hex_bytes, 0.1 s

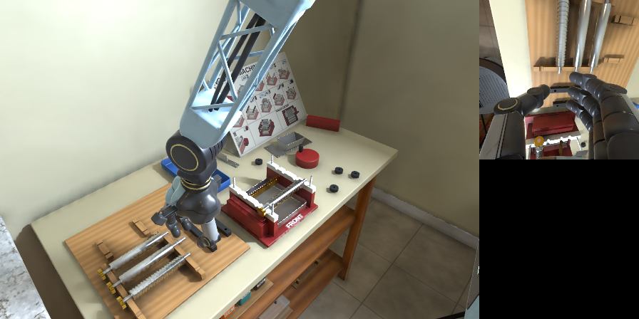R -123 575 510, -15 98 15, -68 -21 70, 33, tips 0 -29 176, 30 27 178, 0 27 179, -30 27 178. Base. Camera 697, -2 59 81, 100 3 0

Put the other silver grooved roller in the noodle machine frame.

93481A85E7BF7FB801C8A800800800800800800800800800800800800800800800
